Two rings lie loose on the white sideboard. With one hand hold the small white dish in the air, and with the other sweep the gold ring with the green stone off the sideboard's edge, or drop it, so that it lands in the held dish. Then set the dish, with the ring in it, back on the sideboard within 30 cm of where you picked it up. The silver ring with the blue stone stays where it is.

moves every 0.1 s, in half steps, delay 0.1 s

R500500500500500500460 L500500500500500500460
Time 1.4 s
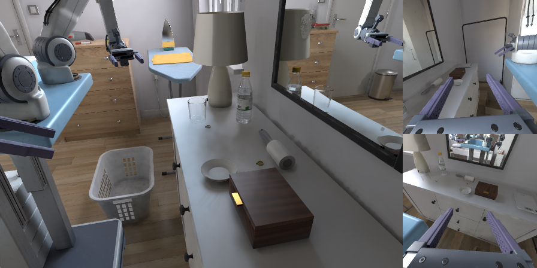C527 R424554355578550538545498411080e378456361 L430545482543507410410501457080e394468526

R512504500500500500460 L508506497500498504460
R531510496498500502479 L519514490499496512460
R561518494496500503500 L538528483499494522473
R590524493493500505500 L556540475498490532500
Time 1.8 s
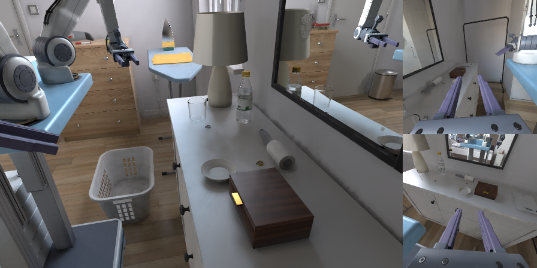C527 R426555355578550538545498411039e379456361 L431546481544508411410498456024e394469526

R612526494493500505500 L568550468497488538500
R625522497493500505500 L575554463497484542500
R630518504493500505500 L576556459497482544500
R634512511493500505500 L576556459496482546500
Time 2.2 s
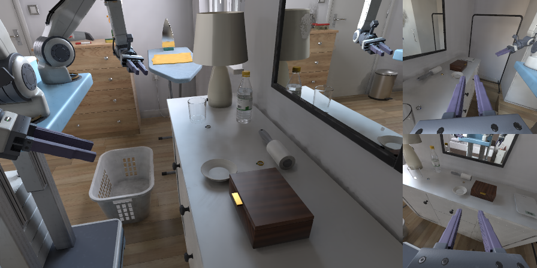C527 R444559354576554536546496411039e388457359 L442554476547516413416478450020e402471523

R633510519493500505500 L574556457497480544500
R632508527493500505500 L572554455495480544500
R630508536 L570554452495478544500
R628510544496502503500 L570552452495478544500
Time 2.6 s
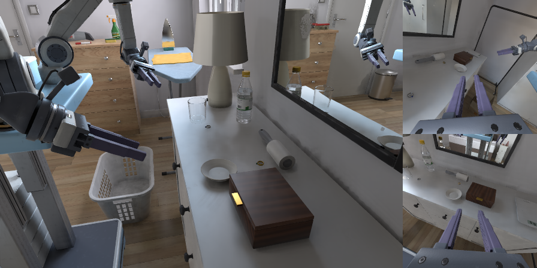C527 R466561357574558535546495412039e400458361 L455563469550526418430457443020e412473516

R625514552498502504500 L567552450495476542500
R620518557 L565552450495476542500
R617524565500502504500 L563550447493474539500
R612530570 L561550445493474539500
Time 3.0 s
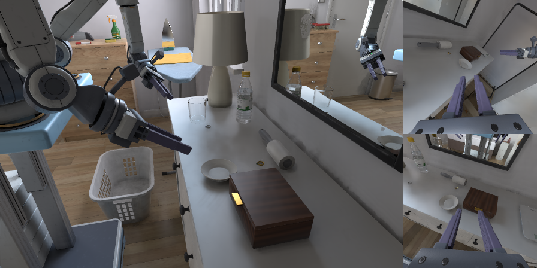C527 R486564366572560534546494411039e412460366 L466572461553536423450440437020e420476506

R607534576500500504500 L558548443493474539500
R601540579500500504500 L554548442493474539500
R597546583500500504500 L552548440493472539500
R592552584500500504500 L548548439491470537500
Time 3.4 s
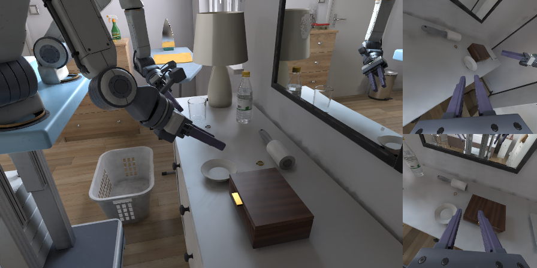C527 R504570378571562534546495411039e425465371 L475580451554545429475429435020e426478495

R588558586500500504500 L546546437491470537500
R584562587501500504500 L542546437492470535500
R578568588501500504500 L540546434492470535500
R574572588501500504500 L536546434492470535500
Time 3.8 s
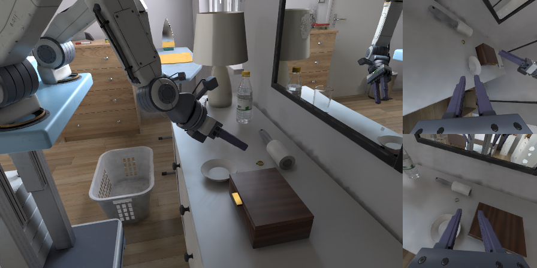C527 R518579392569564534547497412039e438473378 L483588441555554436502423436020e430482483

R570576587 L532546434492468535500
R568578587501500504500 L529544433492468535500
R562580582 L524544435492468533500
R559578580501500504500 L520542436492468531500
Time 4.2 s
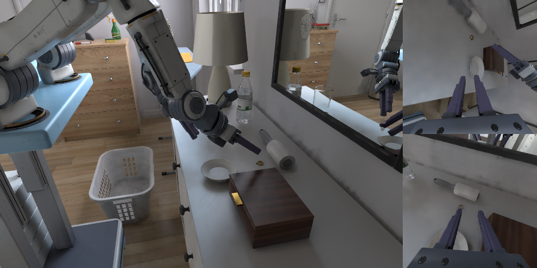C527 R530592406567566534547499412039e449485386 L489595430554562443528423443020e432486472

R548566568 L515536445493472525500
R538550553500500502500 L512526455496478520500
R524532533 L505516472496486514500
L504508486
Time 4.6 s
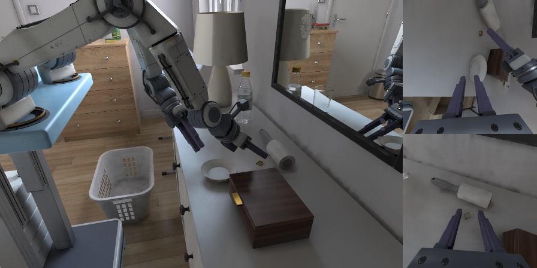C527 R538603417566567535547500412039e457497394 L491601421553567449547426452020e432489462

hold
hold
hold
R500512500 L505512491
R500524500 L512522481
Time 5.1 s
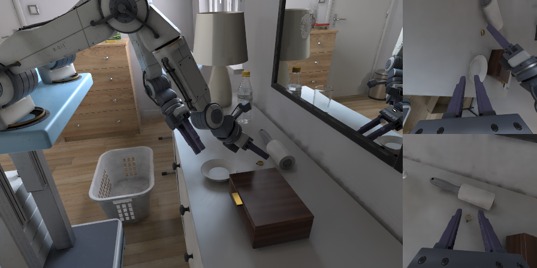C527 R539604419566567535547500412039e458499395 L491602420553568449550427453020e432490461

R502532502 L517532474
R502530502 L517532474
R504526502 L515528476
R504524502 L515522480
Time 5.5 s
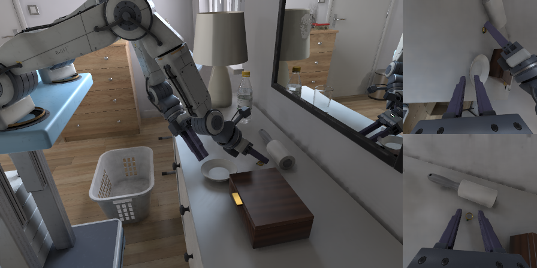C527 R539609419566567535547500412039e459503395 L494607416553568449550427453020e434495458

R506520503 L516518484
R506518503 L514514488
R504514502 L509510491
hold
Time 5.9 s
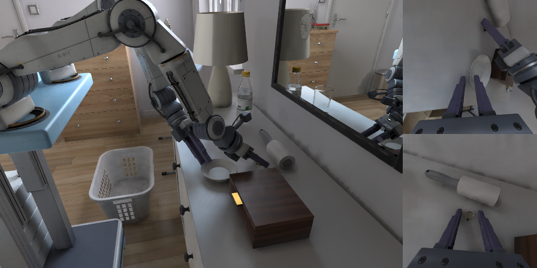C527 R540612419566567535547500412039e461506396 L496610413553568449550427453020e435499456

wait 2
R500504500
hold
R500504500500500502478 L500500500500500500480
hold
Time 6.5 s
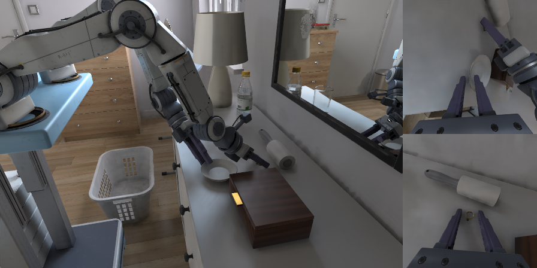C527 R540612419566566535547500412038e461507395 L497610413553568449549427453020e436499456

hold
hold
hold
R500504500500500500495
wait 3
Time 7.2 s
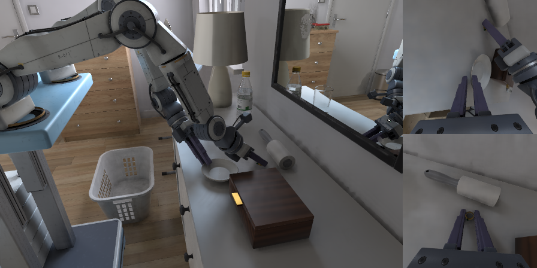C527 R540612419566566535547500412020e461507395 L497610413553568449549427453011e436499456

R494486499 L504488502
R490464497498502502500 L508474503
R487428494498500504500 L515454506500500498500
R481402492498500504500 L523440509
R471388488497500506500 L538434517498500498500
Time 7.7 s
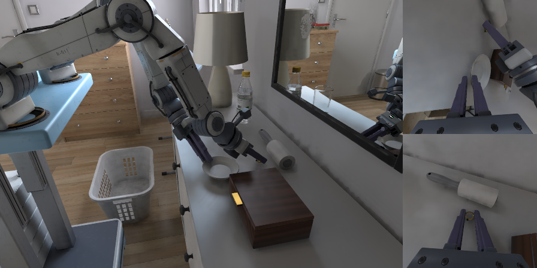C527 R539608419566567534547500411020e459502396 L498607413553568449549427453011e435497457

R458390483497500508500 L552432523496500498500
R438414476495500509500 L559444526497500496500
R423444470495500511500 L558456523497500496500
R425476472495500511500 L548472518
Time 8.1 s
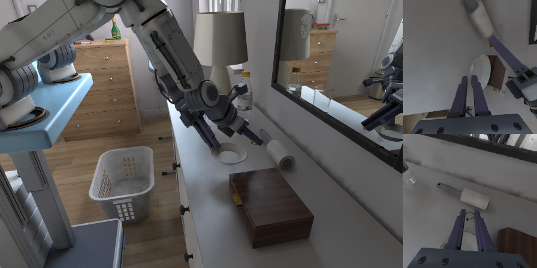C527 R533590416563570533547500411020e450486394 L505596416553567449549426454011e433492461

R440494476 L534480514
R464502485497500506500 L521490509
hold
hold
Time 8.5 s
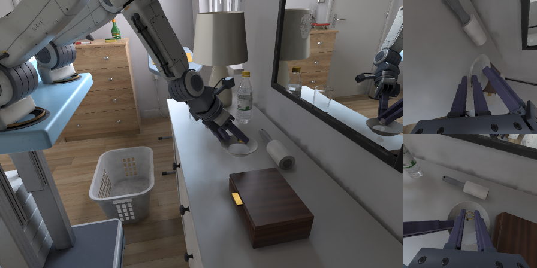C527 R522587412560574531546500411020e445478392 L512593419554566448548425454011e434492464

hold
hold
R500500500500500500516
hold
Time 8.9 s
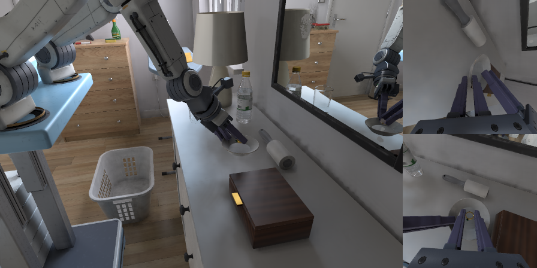C527 R522587412559574531546500411021e444478392 L512593419554566448548425455011e434492464

hold
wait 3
R481490492 L500518500
R462478481 L500540500
R434460466 L498564500
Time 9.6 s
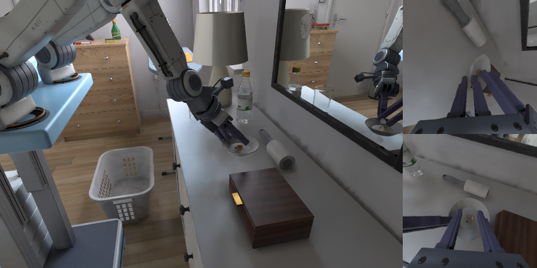C527 R521587412559574531546500411036e444478392 L512593419554566448548425454011e435492464

R417448455 L500572500
R403440450 L498566500
R403442452 L500554500
R418452460 L500540502
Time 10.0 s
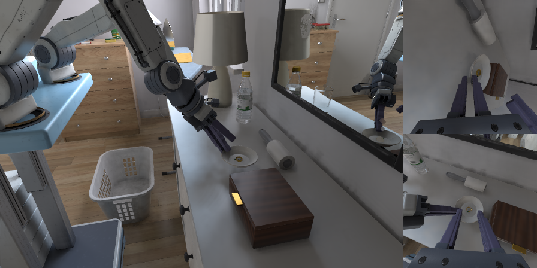C527 R509580405559574531546500411036e435469388 L512604419554566448548425455011e438501463

R439464470 L500530500
R466480482
R483490492 L500508500
hold
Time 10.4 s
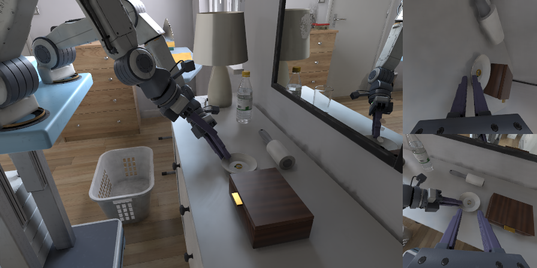C527 R498573400559574531546500411036e424462386 L512610419554566448548425455011e440505462

L500500500500500500500
hold
hold
L500500500500500500510
L500500500500500500509
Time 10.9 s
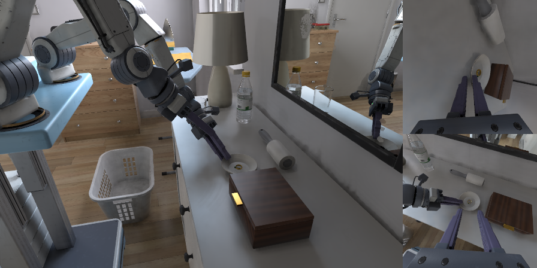C527 R497573399559574531546500411036e424461385 L512610419554566448548425455011e440506462

hold
hold
L493494505
L484482516
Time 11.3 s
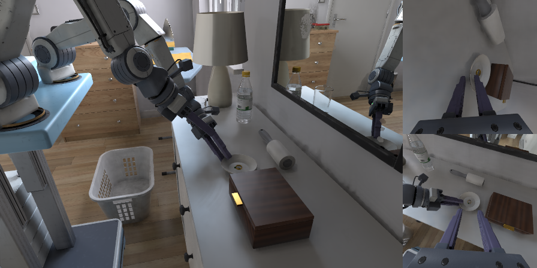C527 R497573399559574531546500411036e424461385 L512610419554566448548425455020e440506462

L472466527
L466454534
L459440539
L454424543
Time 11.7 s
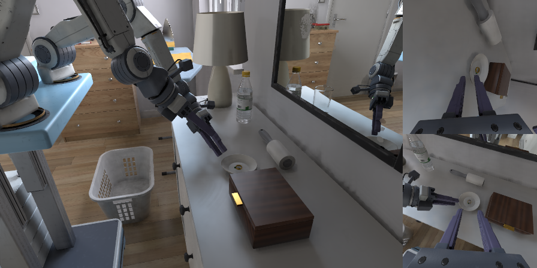C527 R497573399559574531546500411036e424461385 L508605423555566448548425455020e438500464

L450414546
L450408548
L454418543
L464434534
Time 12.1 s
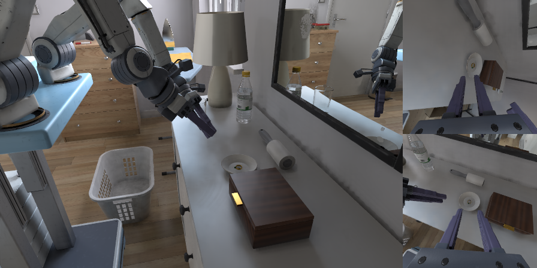C527 R497573399559574531546500411036e424461385 L500591431555566448547425455020e432486470

L475456523
hold
hold
hold
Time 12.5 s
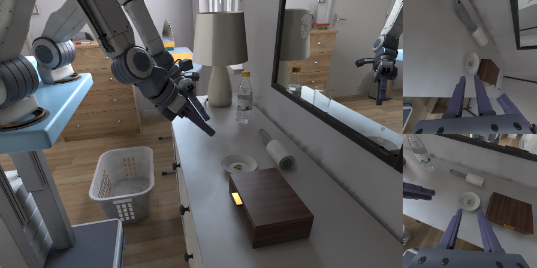C527 R497573399559574531546500411036e424461385 L496583435555566448548425455020e426478473

hold
hold
hold
hold
